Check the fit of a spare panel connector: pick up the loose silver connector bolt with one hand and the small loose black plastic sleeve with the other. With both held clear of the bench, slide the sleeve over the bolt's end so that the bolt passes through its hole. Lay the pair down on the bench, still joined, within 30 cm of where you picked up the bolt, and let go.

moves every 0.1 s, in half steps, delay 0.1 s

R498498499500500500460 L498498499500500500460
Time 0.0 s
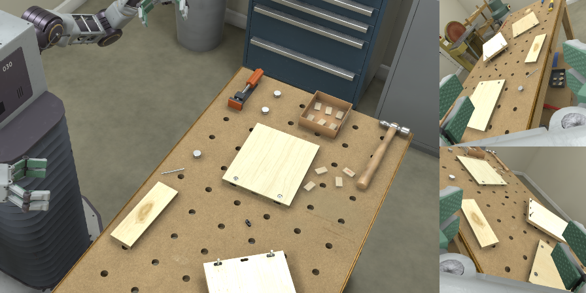C548 R410782464594526521527480406112e289842446 L468768615507528404403526501112e409833689

R508502501500500500460 L501506492503502499460
R526508505501500503460 L505518479505504498460
R546514508501502504464 L512534460505508498469
R564520510502502507500 L518548447508512496500
R574524513502502507500 L523556440510514495500
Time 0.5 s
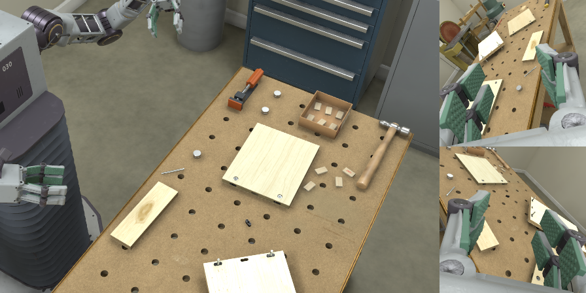C548 R418785466594528520527481406065e291838443 L470773609503531405404527506066e409833689

R580524513502502507500e572486476 L524560436512514496500
R582524514502502507500e590508491 L523562434512514496500
R588526516503500510500e599508496 L523566429512516496500
R587528518503500510500e595504501 L523566429513516494500
R579524515502502507500 L521558435511514493500
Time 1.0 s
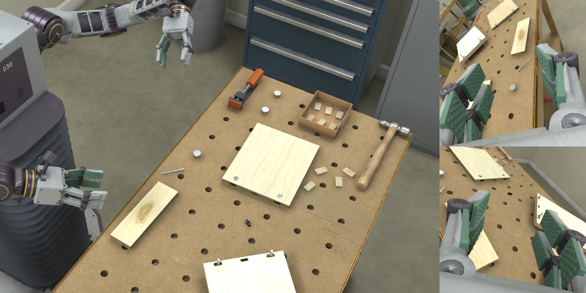C548 R443793470591536520527485405065e315835438 L478792590489542410408529525066e416824690

R571522514500502506500 L517550440510512495500
R561518513500502506500 L511542444510510495500
R556516511502502505500 L507536450508508496500
R550514509502502505500 L505532455508508496500
R550516509501500504500 L503530455508510496500e539502467
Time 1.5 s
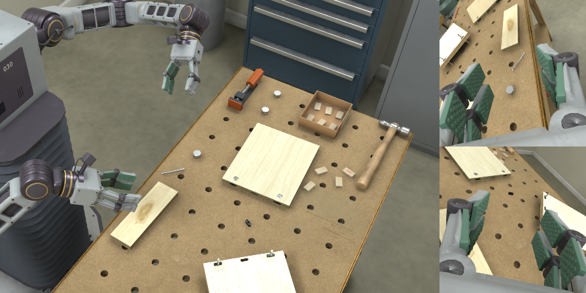C548 R460799473589542519527488404065e331835441 L482804576482550416412529537066e425814689

R556516509501500504500 L502524458510512495500e542520453
R560518510502502505500 L500520464513516494500e544530441
R564518512502502507500 L499516466515520493500e547528434
R574522513502502507500 L496520458518524491500e552530419
R586526515502502507500 L494522451520526490500e556520412
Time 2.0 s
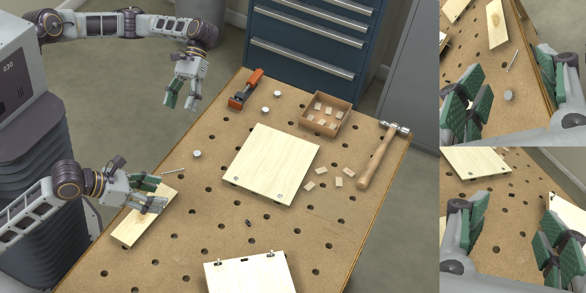C548 R477805476586547519526491404065e346834446 L483811566472561426421528554066e437820674

R592528515503502510500 L493524447522528491500
R592528515503502510500 L493522449524528491500
R594526516501502509500 L491520446522528491500
R591528517501502509500 L491520448522528491500e541480419
R591528517502502507500 L489520447522528491500e538470422
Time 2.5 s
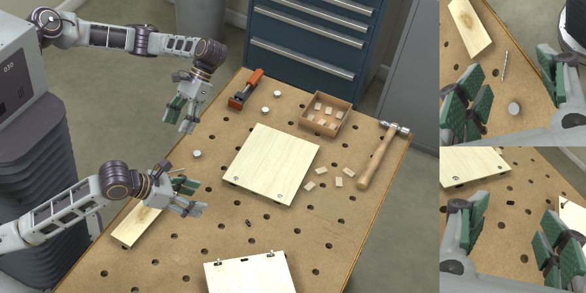C548 R503813480582555519526495404065e366827456 L483818552460576450440519577066e450819652

R591528517502504507500 L489518447523528489500e536458426
R584526514502504507500 L490518450520526490500e532456433
R576522514502502507500 L492514457518524491500e527454442
R568518511502502507500 L492512461515520493500e521458446
R560514510501502504500 L491510465515518493500e517462446
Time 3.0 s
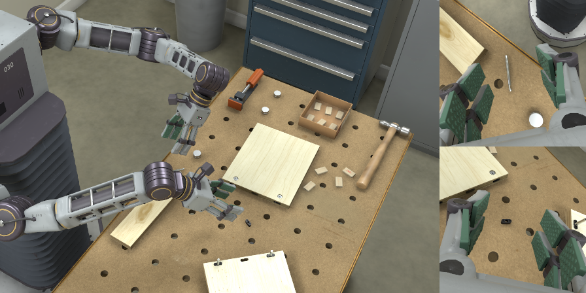C548 R525821484577560519525499403065e384816470 L481823540457586475461508592066e458808636

R552514510501502504500 L492510470513516494500e513466450
R544512509 L493508472510514495500e510472455
R535508508501502503500 L495504477508510494500e508474460
R520504505 L496502486506506496500
R505498504
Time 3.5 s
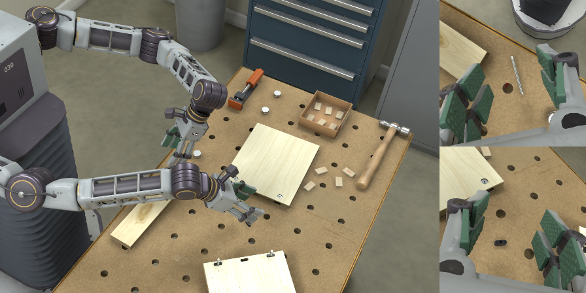C548 R537825487575563519524500403065e393803482 L481826533458590488472500596066e460801627

hold
hold
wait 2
R494496500
R491494501 L494494498
R489494500
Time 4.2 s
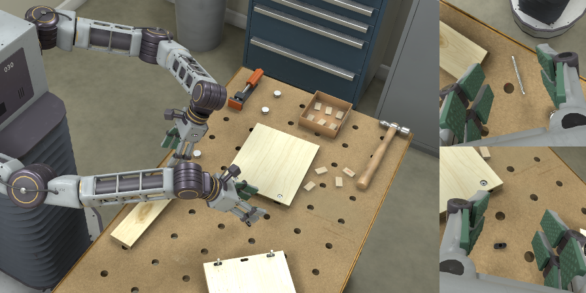C548 R537825487576563519524500403065e393804482 L481826533458590488472500596066e460801627

hold
hold
R494498500500500500471 L497500501500500500460
R494512500 L499514502500500500460e501496498
R494532498499500502500 L501530503500498500460e501494504
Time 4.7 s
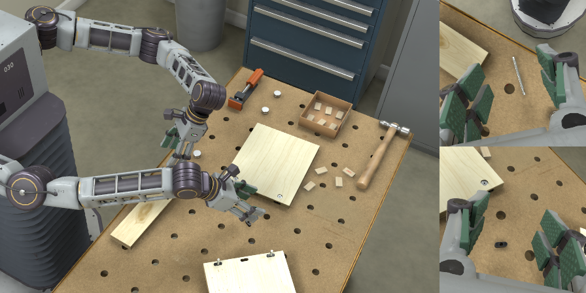C548 R536825487576563519524500403058e392805481 L480826533458590488472500596060e460800627

R494548498 L504542501500496500466e500500506
R496552501499498502500 L504550501500496500500
R494548500 L499544502
R496530501 L497530501
R494520500 L498518499
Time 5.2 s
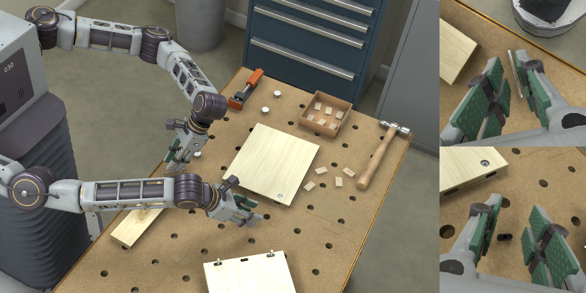C548 R536837487574564519525500403036e392808483 L481837534458590487470500595019e460802630

R494514500 L496514499
R494508500 L496508499
R494504500 L497504501
hold
hold
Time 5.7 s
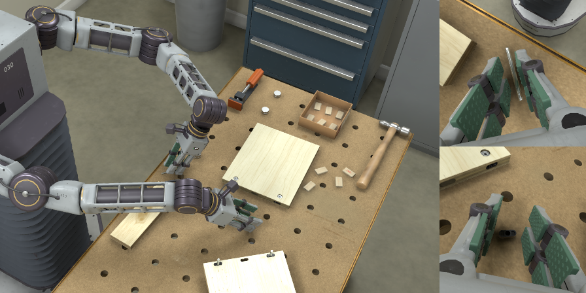C548 R536841487574564519525500403036e392809484 L481840534458590487470500595019e459804630

R494498500500500500490 L498502499500500500491
R494498500500500500490 L498502499500500500491
R494498500500500500466 L498502499500500500491
L496502499500500500491
hold
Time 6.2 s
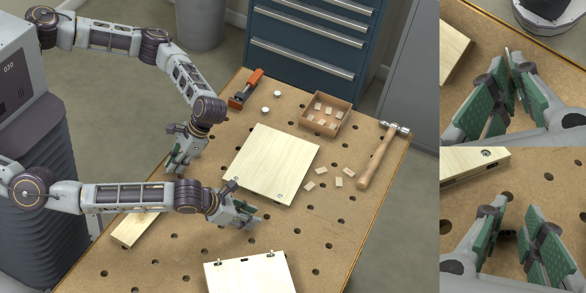C548 R536841487574564519525500403016e392809484 L482841534458590487470500595006e459804630

hold
hold
hold
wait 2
R494478500
R492462497500502500500
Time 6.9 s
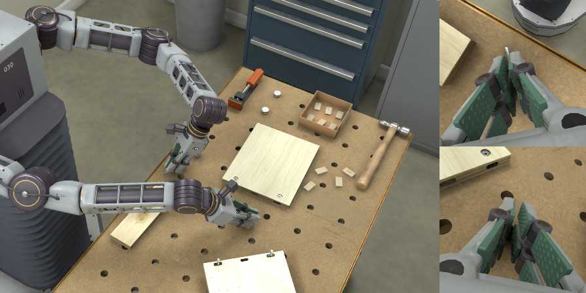C548 R536840487574564519525500403008e392809483 L481841534458590487470500595005e459804630

R481458493500508500500
R468470489500514500500
R457480485500520500500
R452490481502526501500
R446496479502530501500e465546473
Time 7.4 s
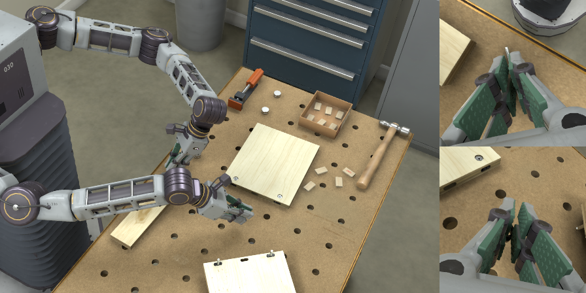C548 R528834483576564508510500401008e385816473 L481841534458590487470500595005e459804630

R438498476500532500500e462546474
R436496476500534500500e462528463
R433498472500536500500e464508451
R436500471502536501500e469490449
R433500472501536503500e471480450
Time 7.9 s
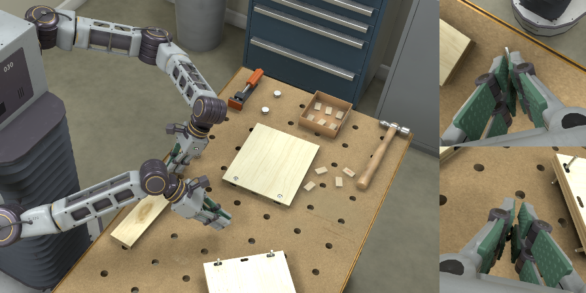C548 R512834477576564484479500402008e374823462 L481841534458590487470500595005e459803630

R433498472501538503500e476472453
R433498472499538502500e480468459
R437500474499536502500e483466464
R445508476501530503500e486470472
R456518480501524503500e490476480
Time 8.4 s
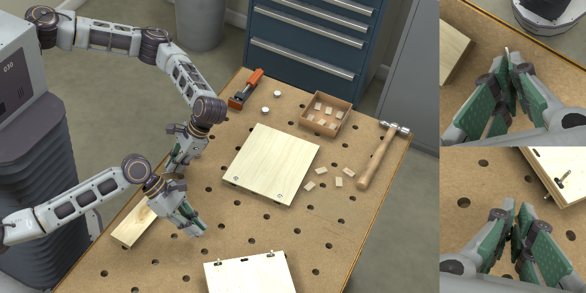C548 R496834470567564462450500413008e368816450 L481841534458590487470500595005e459803630

R476524490500514500500e496482488
R491524495500506500500e501490496
R496518499e503492499
R496514499e503492499
R498506499
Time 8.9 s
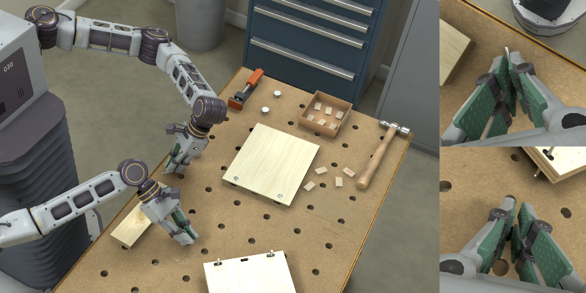C548 R493840469564564457444500417008e367813448 L481841534458590487470500595005e459803630

R498504499
hold
hold
R498504499499500502520
hold
hold
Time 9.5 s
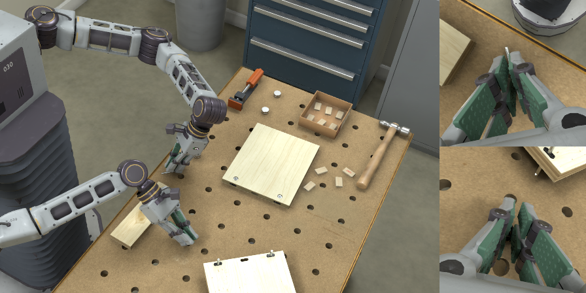C548 R493840469564564457445500417015e367812448 L481841534458590487470500595005e459803630

hold
R499500497502500501537
R498482499
R498464499500498500500
R500452500499492502500
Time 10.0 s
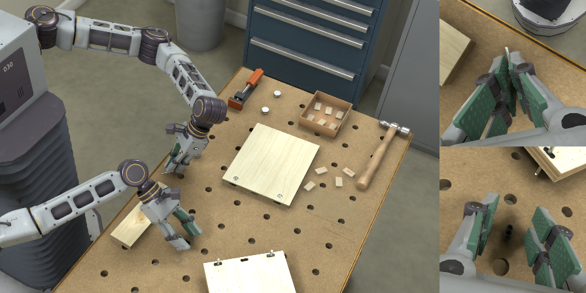C548 R493840469563565458444500417054e367812448 L481841534458590487470500595005e459803630

R498460499499484504500
R500472500498474506500
R499484502499466508500
R499490502499464510500
R497492501499464510500
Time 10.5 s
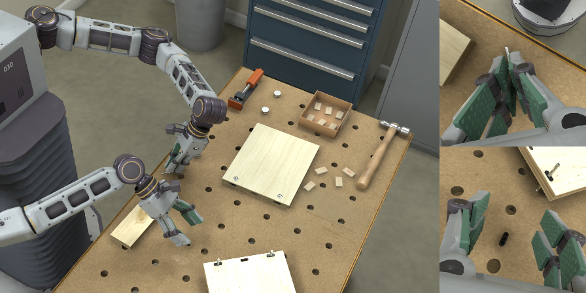C548 R494831469568568470463496407065e364807444 L481841534458590487470500595005e459803630

R497492503499462510500
R499492502499464510500
R499490502499464510500
R499492502499464508500
R497492501499464508500
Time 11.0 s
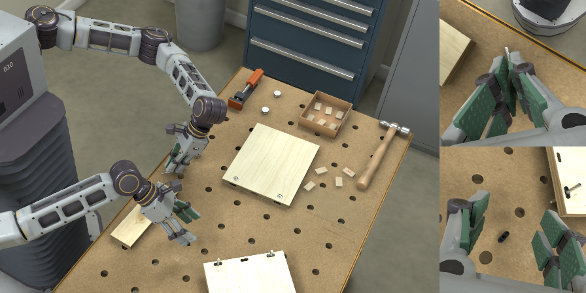C548 R494830470567574492496492400065e361804441 L481841534458590487470500595005e459803630

R497492501499464510500
R499490502499464510500
R499490504499462510500
R497492501497462509500
R497492501497464509500
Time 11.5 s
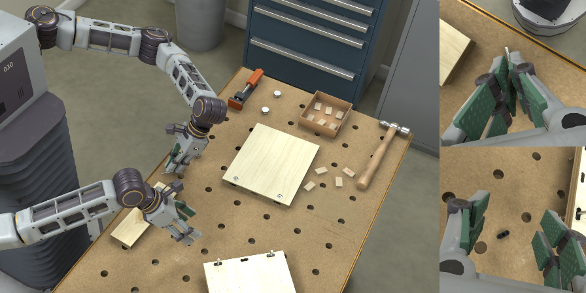C548 R494829470559580512530492405065e363802442 L481841534458590487470500595005e459803630

R497492501499464510500
R499490504499464510500
R497490501497464509500
R497492501497464509500
R497492501499464510500
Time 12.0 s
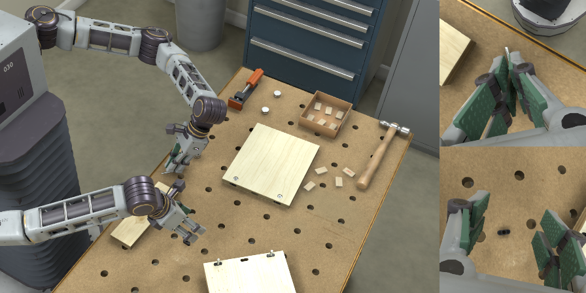C548 R494827470545585528560494420065e370798446 L481841534459590487470500595005e459803630

R499492502499464508500
R497492503497468508500
R496492501497472508500
R497492501498480506500
R497496501499486504500
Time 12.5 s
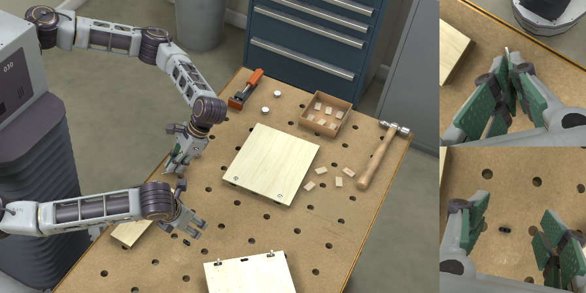C548 R494826471529588538581499441065e378793454 L481841534459590487470500595005e459803630

hold
hold
hold
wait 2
R498498499
R501498498
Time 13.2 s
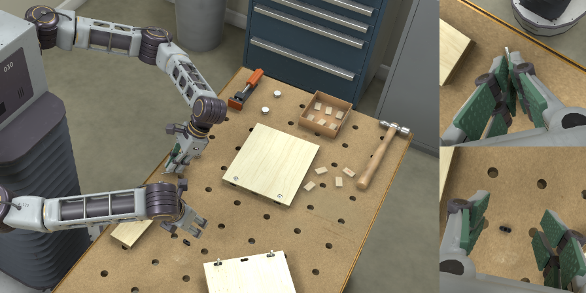C548 R494826471526589539583500444065e380793455 L481841534459590487470500595005e459803630

hold
hold
R496500501500500500471
R494514500500502500500
R494532500
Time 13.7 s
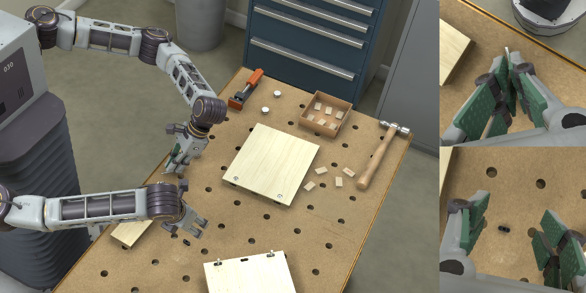C548 R495826471526589539583500444058e380793456 L481841534459590487470500595005e459803630

R494546500500504500500
R496550501500504500500
R496544501
R497530501
R496520501
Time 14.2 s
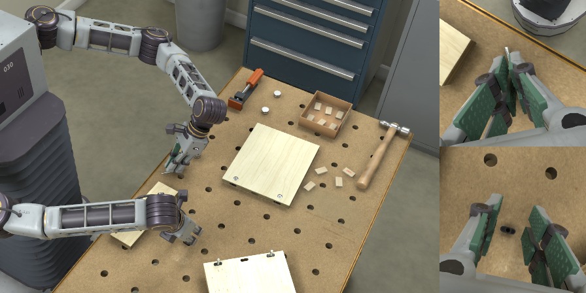C548 R494838471527589538582500442036e378799455 L481841534458590487470500595005e459803630

R496514501
R498508499
R498502499
R497500501
R497500501500500500490
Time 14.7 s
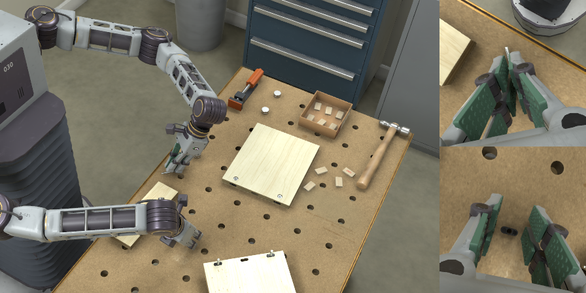C548 R494841470527589538582500442036e378800455 L481841534459590487470500595005e459803630

R497500501500500500490
R497500501501502498467
hold
R496500501500500500500
hold
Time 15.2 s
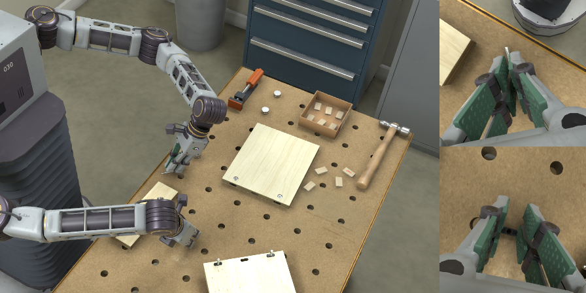C548 R494841471527588538581500442021e377800454 L481841534459590487470500595005e459803630

hold
hold
R496480499 L496486499
R495460502 L496468499
R487434512506498496500 L499450497497496501500
R474424525511496493500 L497444497497494503500
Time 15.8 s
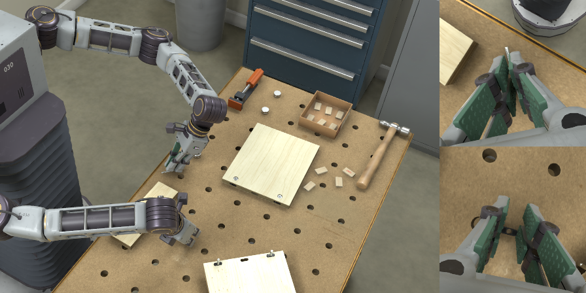C548 R494838471527589538581500442021e377799454 L482838533458590487470500595005e459803630

R459420539517492489500 L499448496495486507500
R451420551522490486500 L501454490492480510500
R449422556526488486500 L502460488489476513500
R452422558526488486500 L502462488489476513500
R463438551529492485500 L503462491489476513500
